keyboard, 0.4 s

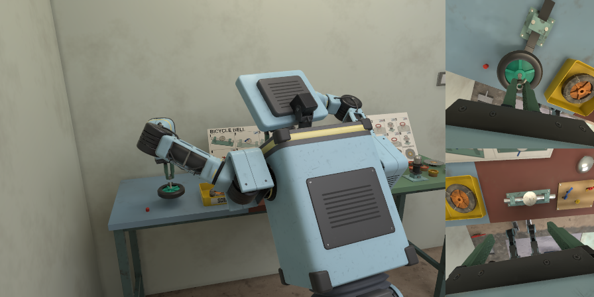R 239 421 1373, 0 100 0, 95 0 32, 110. L -259 531 1336, 0 100 1, 93 0 36, 13. Base. Camera 669, -1 29 96, 100 4 0

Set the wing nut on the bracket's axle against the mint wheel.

L> f8 x4
